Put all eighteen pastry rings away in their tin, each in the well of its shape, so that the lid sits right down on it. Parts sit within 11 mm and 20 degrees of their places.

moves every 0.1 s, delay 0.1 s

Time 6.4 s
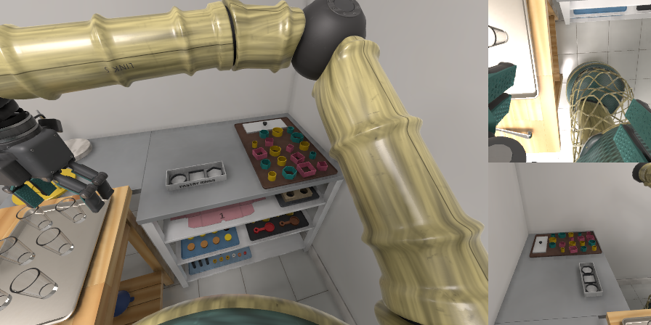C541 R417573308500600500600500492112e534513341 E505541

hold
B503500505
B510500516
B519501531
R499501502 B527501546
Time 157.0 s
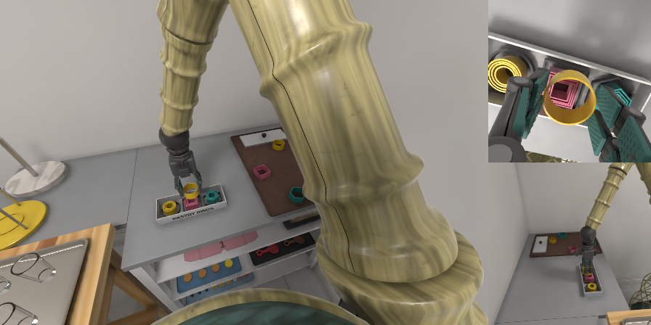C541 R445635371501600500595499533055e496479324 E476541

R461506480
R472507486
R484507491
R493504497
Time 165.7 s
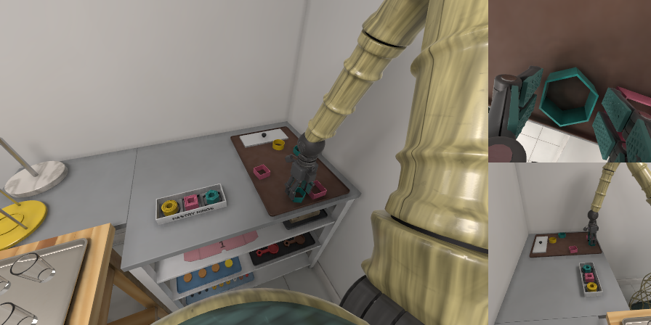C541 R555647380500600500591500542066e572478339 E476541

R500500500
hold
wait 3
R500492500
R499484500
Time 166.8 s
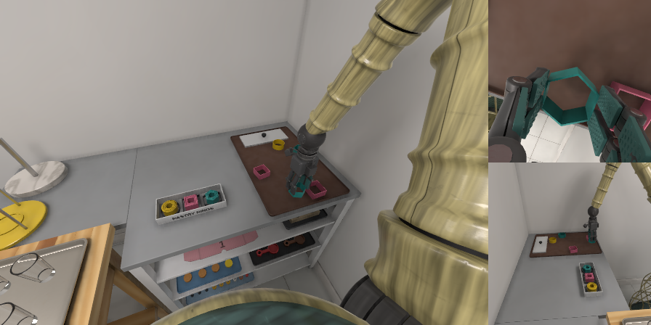C541 R553638381500600500591500542057e573473331 E476541

R448492498
R445495498500502500500e464497502
R445496497500502500500e465499503
R446497497500502501500e464500502
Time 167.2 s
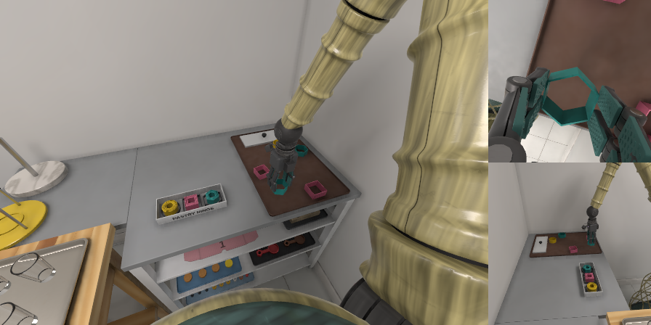C541 R531634379501600500592499540057e557469330 E476541

R445499498500502501500e463502502
R444500498500502501500
R444501498500502501500
R445501498500502501500
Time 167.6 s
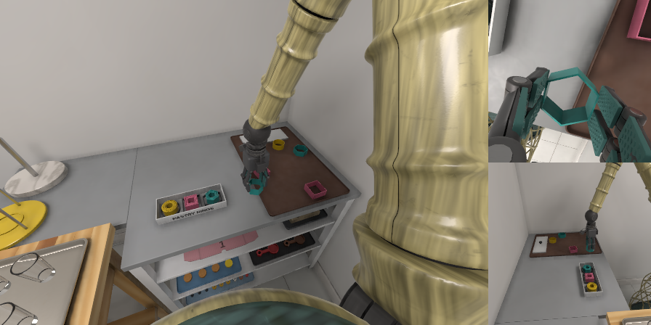C541 R507633378501600500593499537057e539470330 E476541

R445502498500502500500
R444504498500502500500
R446506498500502501500
R452508498500502501500
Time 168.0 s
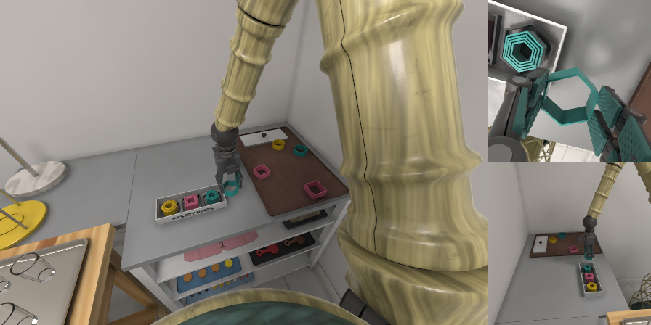C541 R479635376501600500594499534057e517474330 E476541

R466508499
R480508500500501501500
R491505500
hold
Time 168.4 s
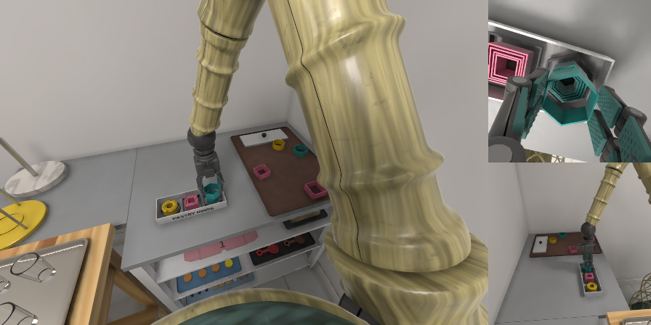C541 R466638375500600500595500532057e509478330 E476541

hold
hold
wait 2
R501500500
hold
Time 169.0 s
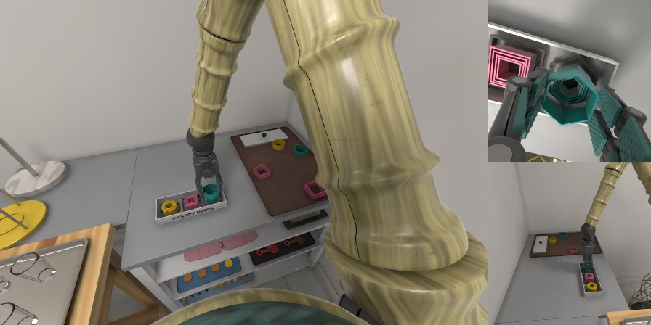C541 R466638375500600500595500532057e509478331 E476541

R501500500
hold
hold
hold
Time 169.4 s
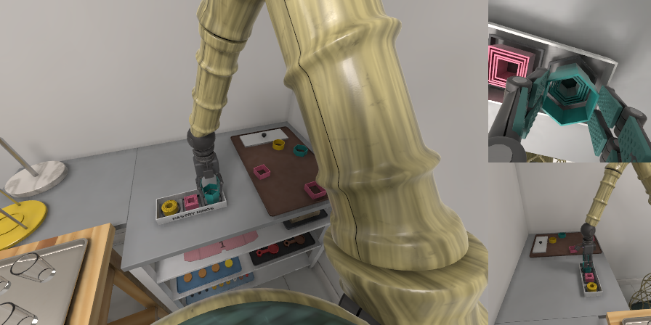C541 R466639375500600500595500532057e509478331 E476541

R500501501
R500502502500501500500
R500503501
R499503500
R500504500
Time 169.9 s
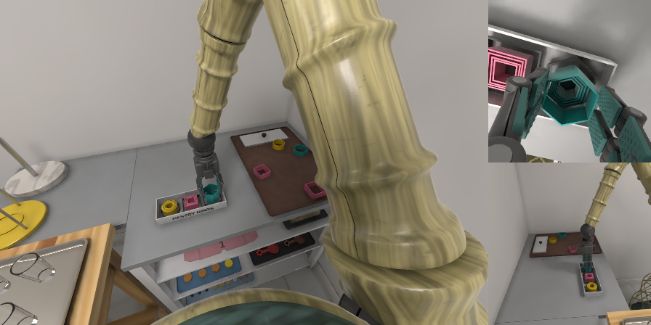C541 R466640376500600500595500531057e509478331 E476541

R500505500
R500505500
R500505500
R500505499
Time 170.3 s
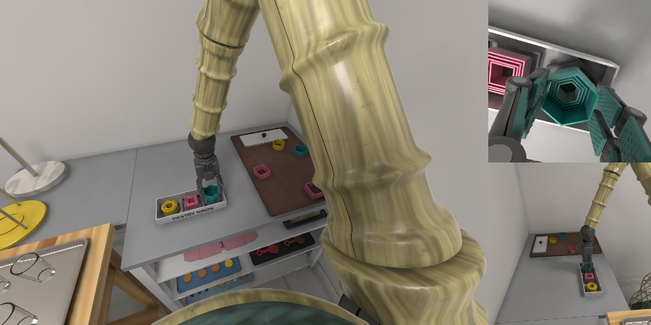C541 R466642376500600500595500531057e508480332 E476541

R500504499501499500500
R500503499
R499503499
R499504500
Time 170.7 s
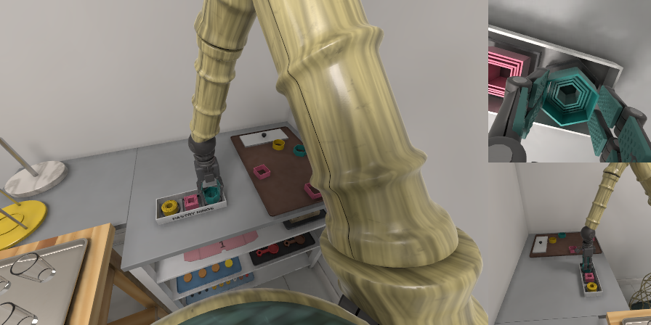C541 R466644376500600501595500532057e506481333 E476541

R500505500
R500505500
R500505500
R500505500
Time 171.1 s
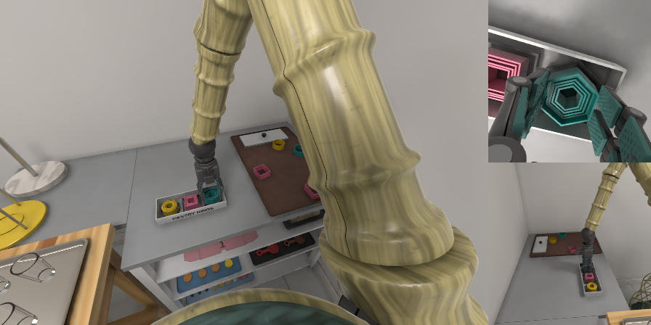C541 R466646376500600500595500532057e505482334 E476541

R500505499500500500510
R500503499500500500503
hold
R500499500
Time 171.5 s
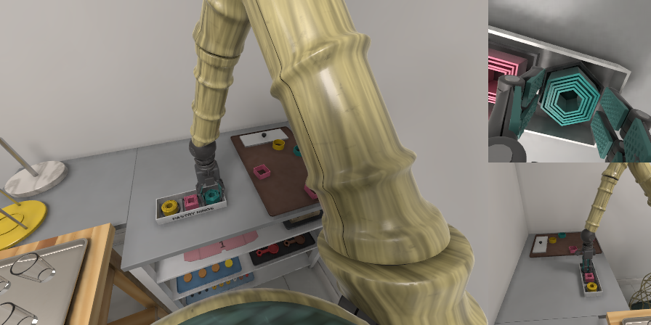C541 R466648376500600500595500532060e504483335 E476541

hold
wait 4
R500493500
R502486501
R511483507500499500500e521490500
